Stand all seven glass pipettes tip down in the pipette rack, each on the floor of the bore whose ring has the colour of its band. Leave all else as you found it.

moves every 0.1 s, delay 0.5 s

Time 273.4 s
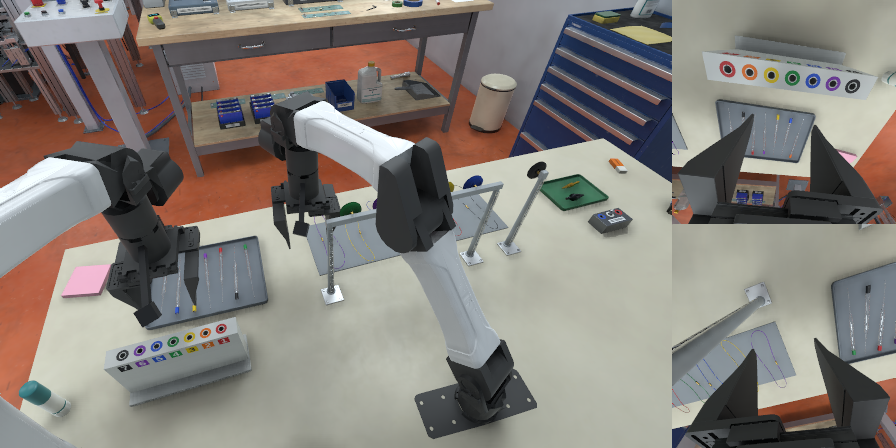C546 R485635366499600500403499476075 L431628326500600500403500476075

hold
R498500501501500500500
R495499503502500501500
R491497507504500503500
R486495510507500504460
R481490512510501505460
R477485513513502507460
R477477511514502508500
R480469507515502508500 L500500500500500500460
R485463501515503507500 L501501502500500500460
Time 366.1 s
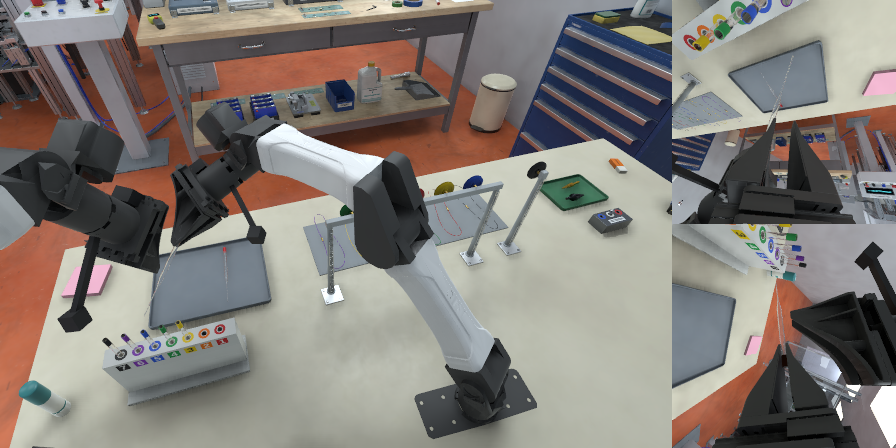C546 R428611346419541458492421439007 L423618338512592538403503524021

R517482487519502492500 L493508507492493496500
R517483486520502492500 L495504504495496497500
R517484485520502493500 L498502502
R515485484519502493500
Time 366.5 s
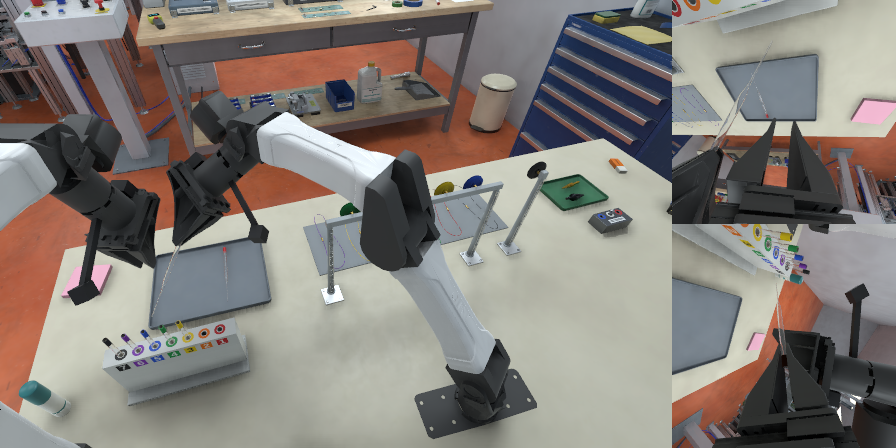C546 R433606343422552466486432428007 L418623344515596522401514505021

R513487483518502493500
R512489482518502493500
R511490480518502494500
R509491477517502494500
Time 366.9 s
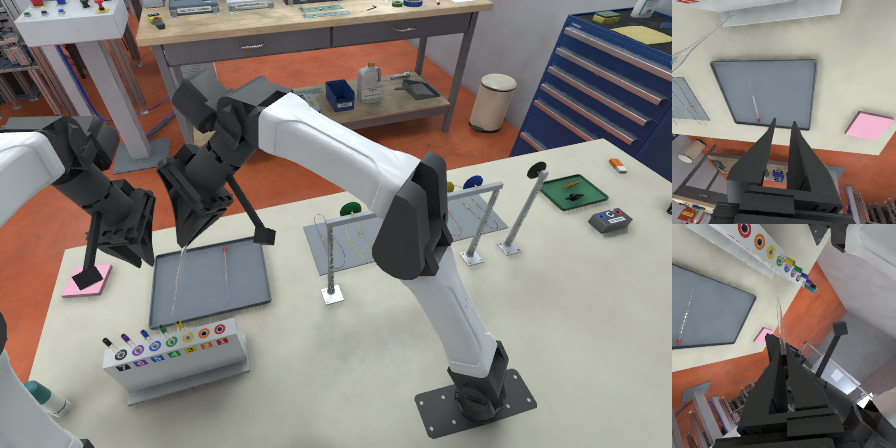C546 R439600337427567483478454414007 L416626346518597515402518498021

R506493474516502494500
R503494473515501495500
R501495475513501496500
R501494479510501498500
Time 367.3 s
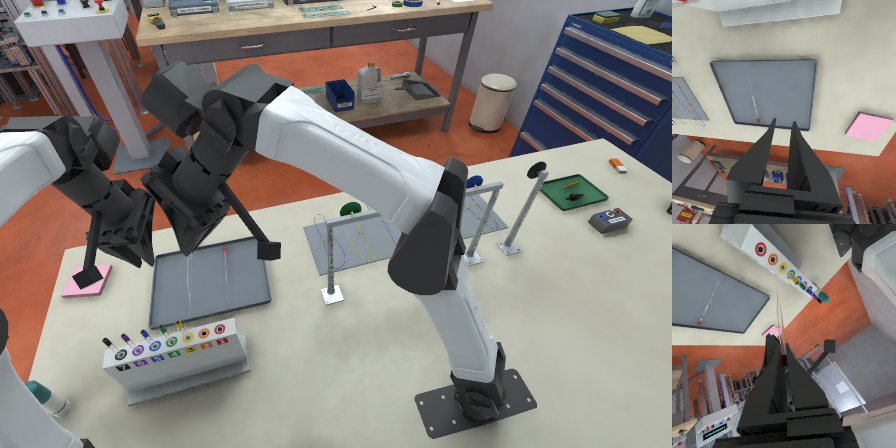C546 R443596331433574499473474407007 L416626346518597515402518498021

R500496485507501499500
R499498491
R499499496
hold
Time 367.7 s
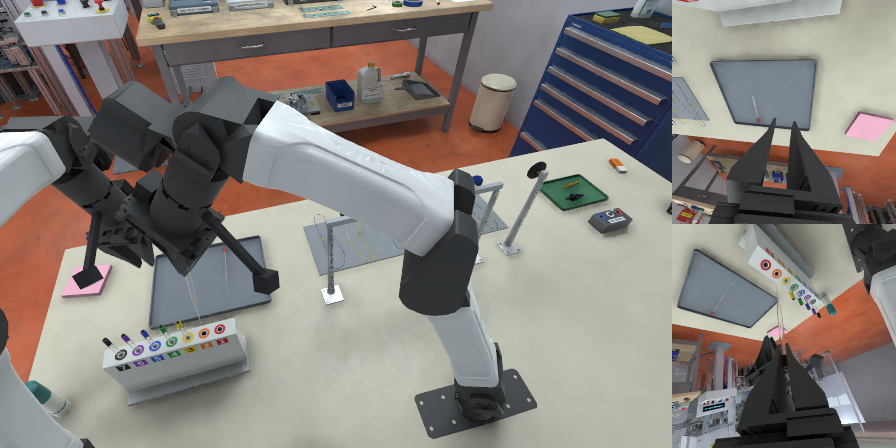C546 R445594321440578517470498405007 L416626346518597515402518498021

hold
R498504501500501499500
R497507502500501498500
R497509503500501498500
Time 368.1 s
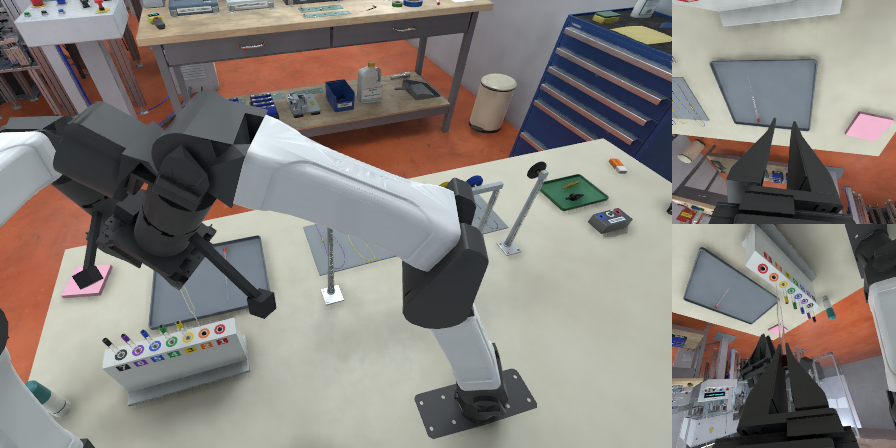C546 R445593317441577522470504405007 L416626346518597515402518498021

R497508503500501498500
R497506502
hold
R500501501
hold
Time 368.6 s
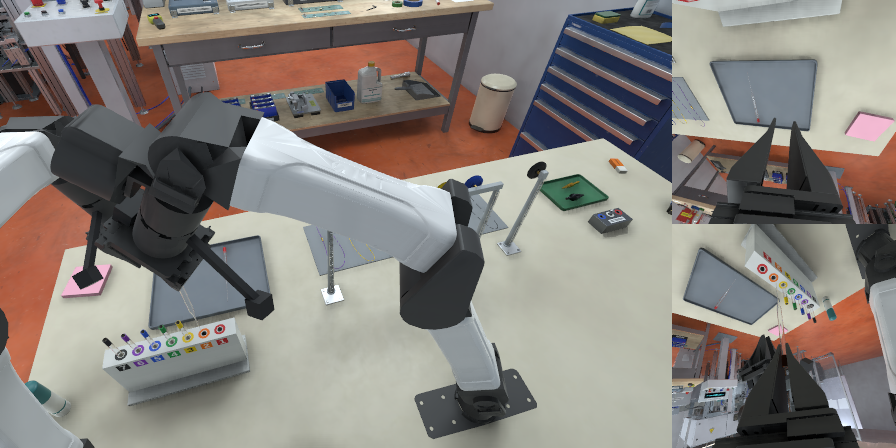C546 R444595317442578522469504405007 L416626346518597515402518498021

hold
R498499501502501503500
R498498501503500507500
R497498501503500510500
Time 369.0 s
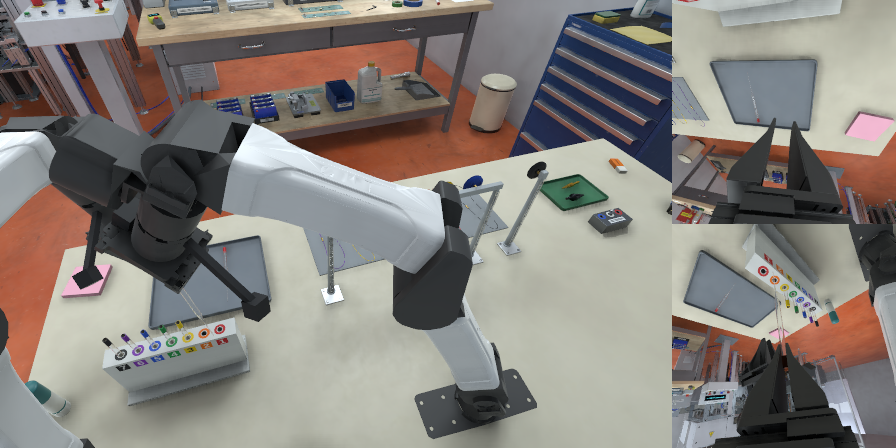C546 R443597317443579522469504405007 L416626346518597515402518498021

R498498500503500509500
R498498499502500506500
hold
R500500500
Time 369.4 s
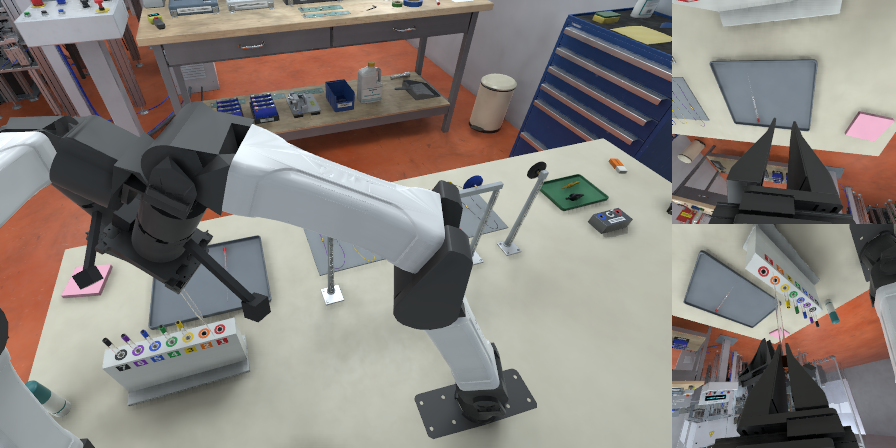C546 R443597317442578524469505405007 L416626346518597515402518498021

hold
hold
R501502500
R501504500501499501500
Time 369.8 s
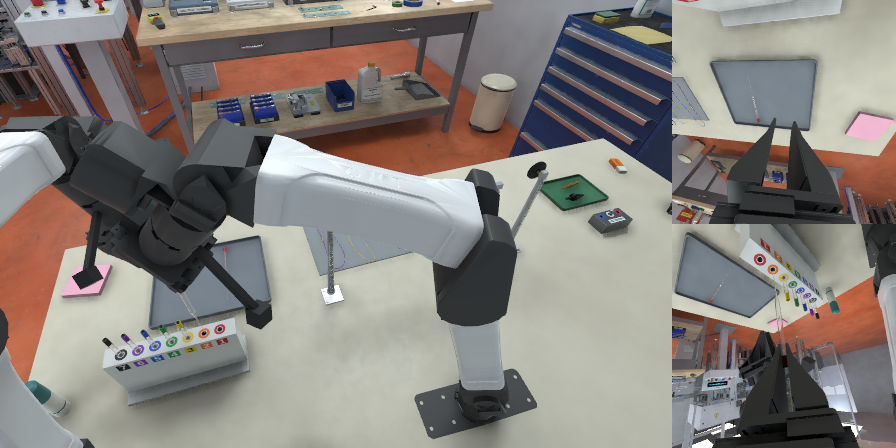C546 R442596317434571526468505405007 L416626346518597515402518498021

R500508500
R500509500
R500508500
R499506500
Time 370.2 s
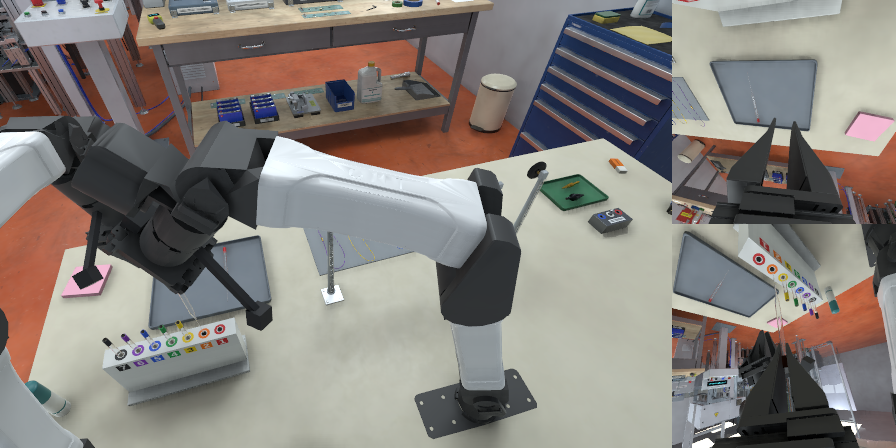C546 R442597317434571526468505405007 L416626346518597515402518498021

hold
hold
hold
R500504500
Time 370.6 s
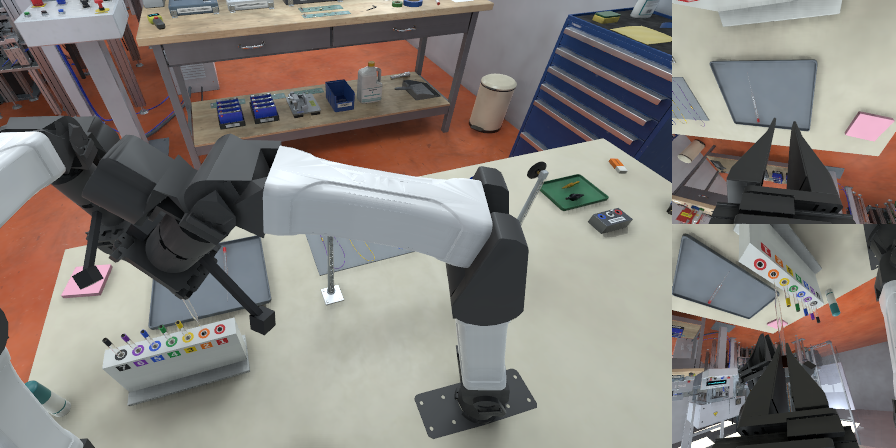C546 R443600317434570526469505405007 L416626346518597515402518498021

R500510501500500500500
R499517500
R498521500
R499524500
R499525499
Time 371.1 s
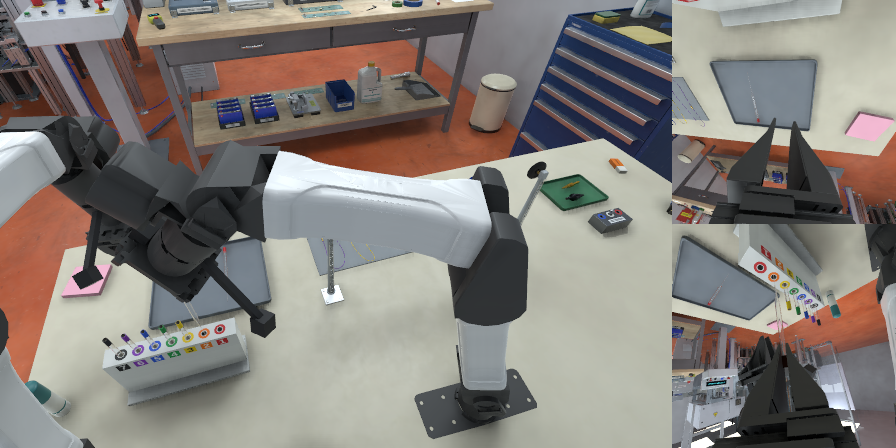C546 R442601317434570526468505405007 L416626346518597515402518498021

R499527499
R498529499
R498526500
R499519501
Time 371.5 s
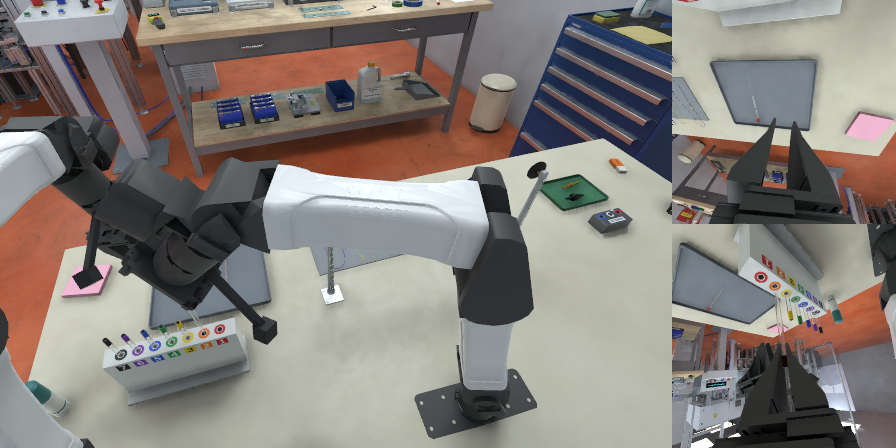C546 R442608318434571526468505405007 L416626346518597515402518498021

R499513500
R500509500
hold
hold
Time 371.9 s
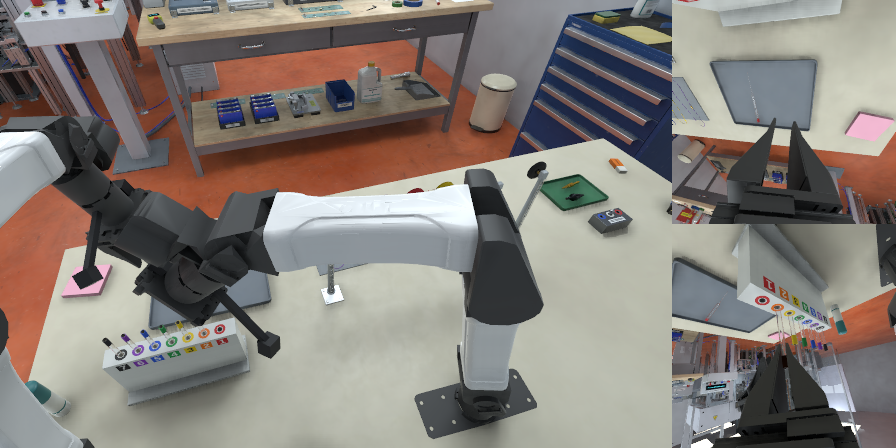C546 R442618317434570526468505405007 L416626346518597515402518498021

hold
R500500500500500500510
hold
hold
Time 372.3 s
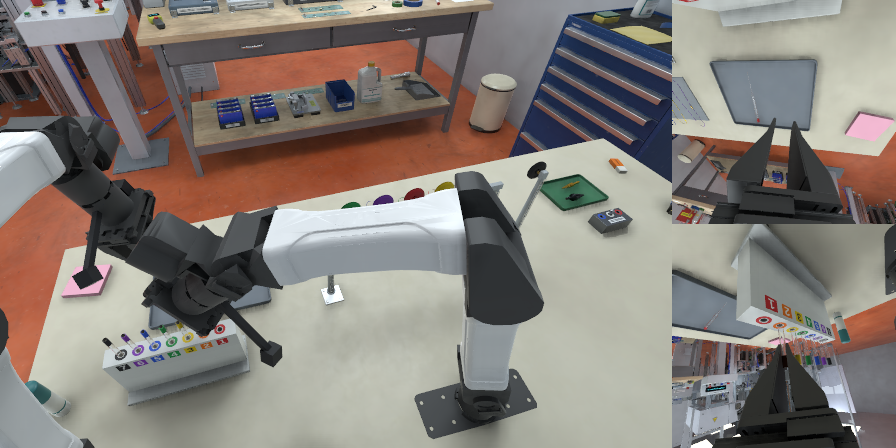C546 R442623317434570526468505405007 L416626346518597515402518498021

hold
R500499499
R501496499
R503491499
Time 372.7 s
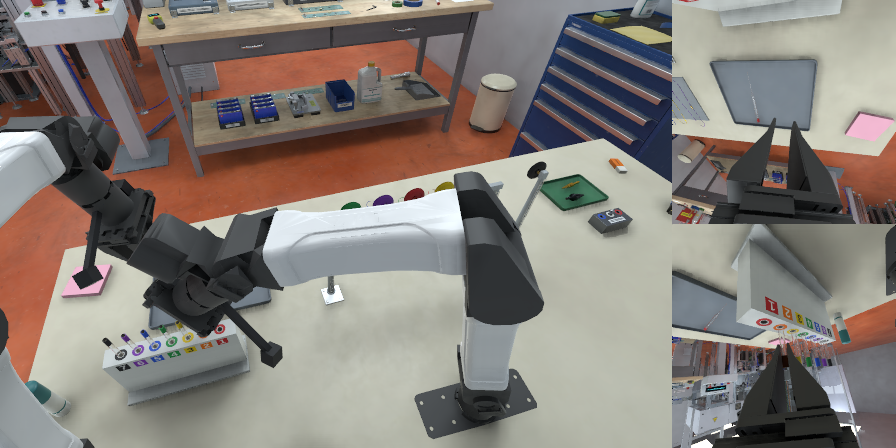C546 R442623317434570526468505405017 L416626346518597515402518498021

R506485500498500500500 L503502502499499500500
R509481503496500500506 L507505505497498501500
R510481506493499501500 L513511511495496502500
R511485512489499501500 L520517516494495503500
R512492518484498502500 L526524521493493504500
R512497523481498503500 L530529524492492505500
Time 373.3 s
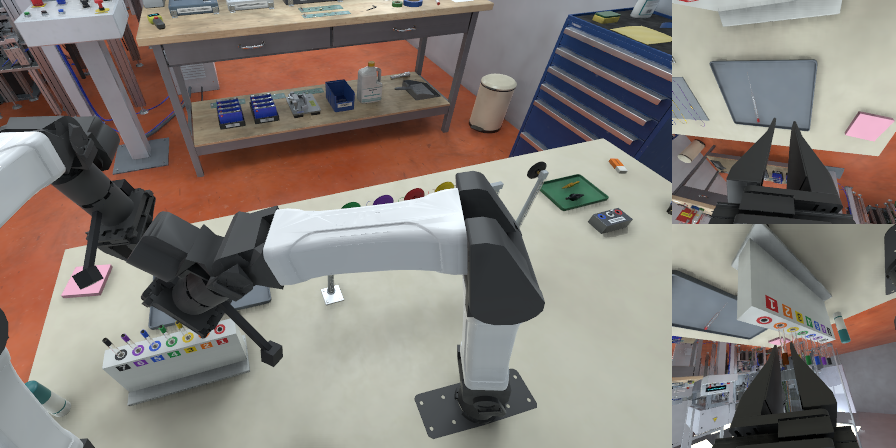C546 R442621317434570526468505405017 L416626346518597515402518498021

R512497525480497504500 L533532523492491505500
R515497526479498504500 L535533520492491506500
R517494525479498506500 L533531516493492506500
R518490524480498508500 L528527512495494505500
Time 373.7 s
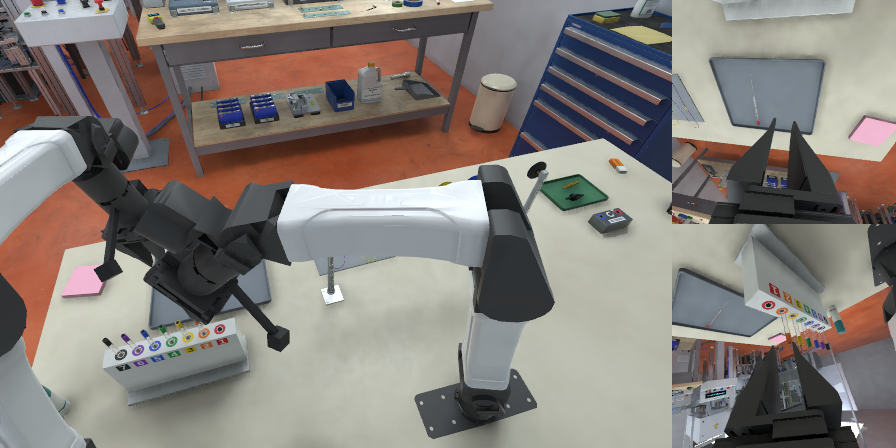C546 R446615320433572517469494405023 L422630351514598510401515492021

R519489522482498508500 L520520508497496504500
R519489519485498507500 L513513505498497503500
R515491514489498505500 L507507503
R509493509492499504500
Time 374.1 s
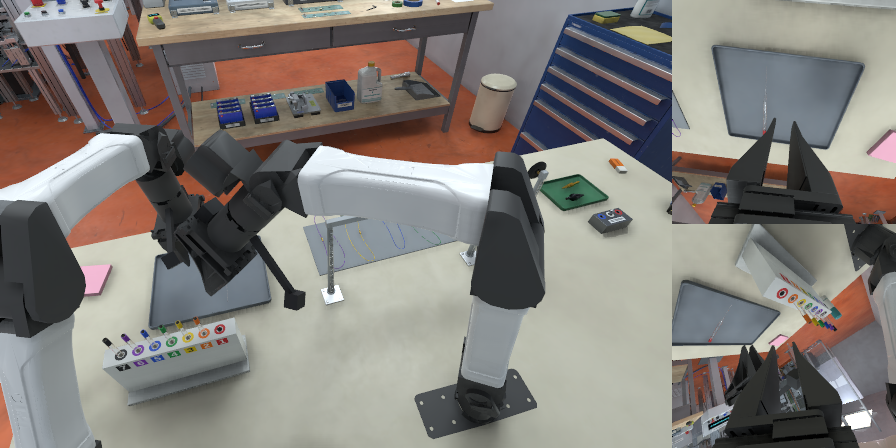C546 R450613330428569497473468409023 L434642359507600501402507480021

R505496504
R503499501 L499501500
hold
hold
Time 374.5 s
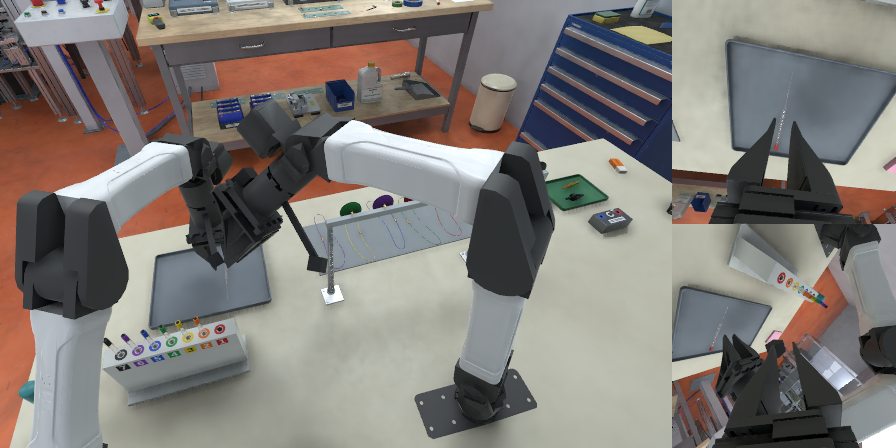C546 R457609338421559481480447418023 L441649362502600497403501474021

L498503502499500501493
L497507504
L495511507500500500500
L493514509
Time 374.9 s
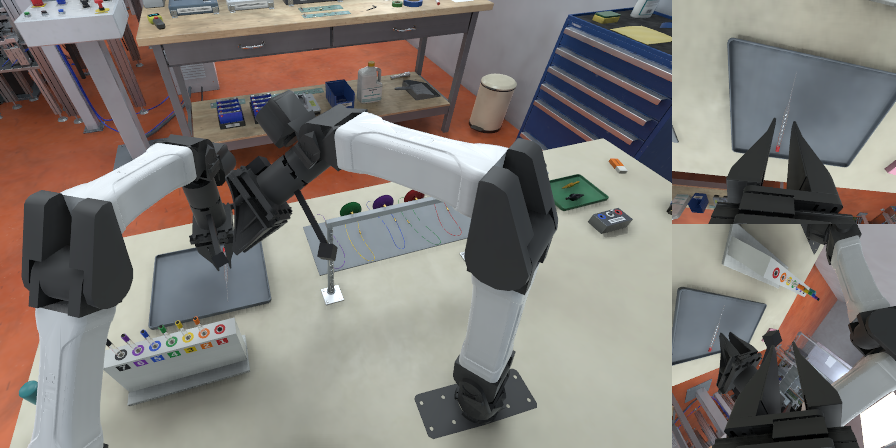C546 R458608340420556478482442420023 L441649362502600497403501474021

L493517510
L494517508
L496517505
L499514503
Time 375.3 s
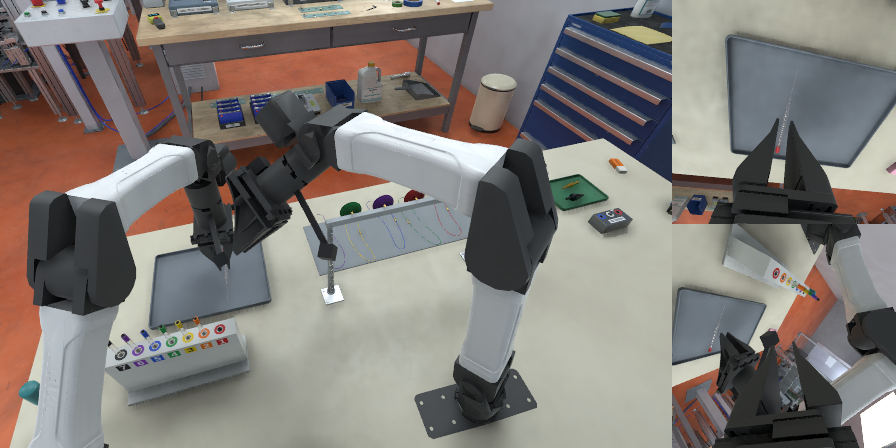C546 R458608340420556478482442420023 L440651363502600496403501474014

L500511502
L499507501
L500504500
hold
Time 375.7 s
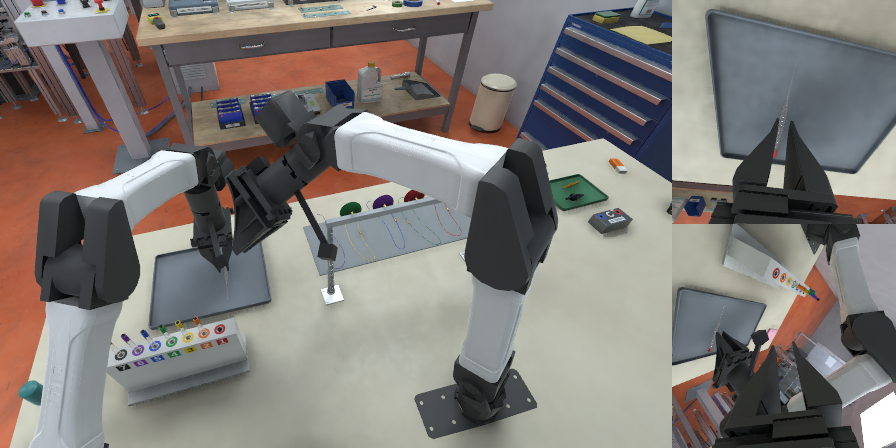C546 R458608340420556478482442420023 L438657366502600497403501474014

L499503500500500500493
L499502500
hold
L500502500500500501497
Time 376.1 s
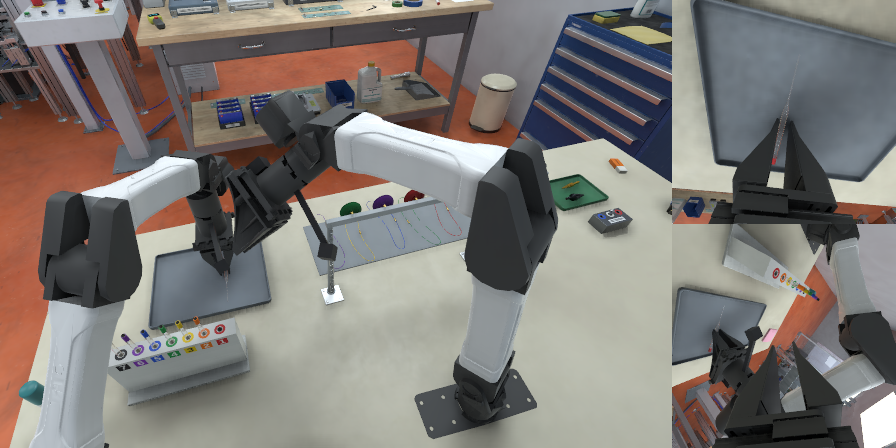C546 R458608340420556478482442420023 L438660367502600497403501474014

hold
hold
L499497500500500500508
L499491500
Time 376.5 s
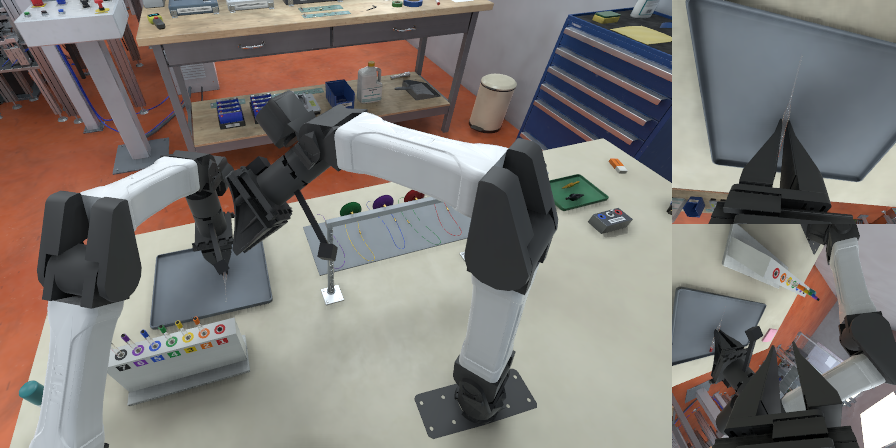C546 R458608340420556478482442420023 L438660366502600497404501474006

L500480499501502500500
L500471498503504500500
L498464493506508499500
L498461488508511499500
L497461484510514499500
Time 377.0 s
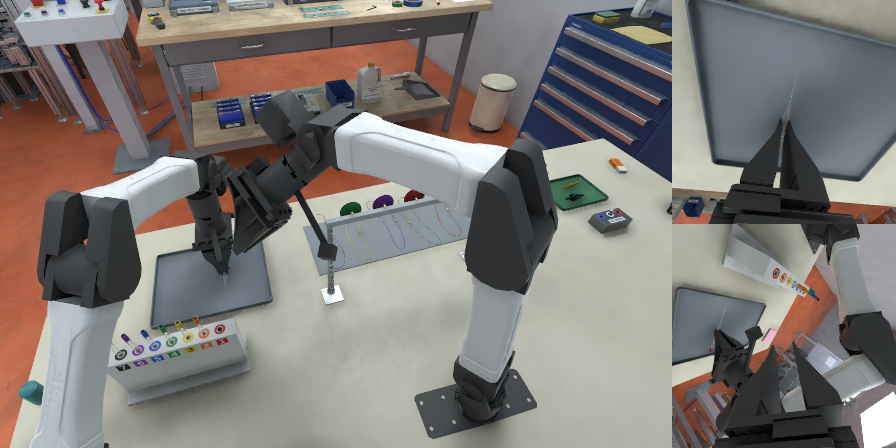C546 R458608340420556478482442420023 L438659366502600497404501474006

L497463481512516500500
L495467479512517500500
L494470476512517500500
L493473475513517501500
